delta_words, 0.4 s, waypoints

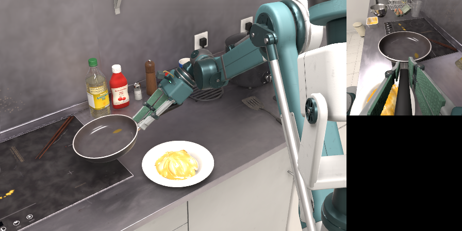R -143 902 1329, -71 66 -24, -32 0 95, 27. Camera 1081, -2 55 83, 100 4 0

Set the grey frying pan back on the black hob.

R left 129 down 57 near 18 tipnear 4 tipleft 11 close 27
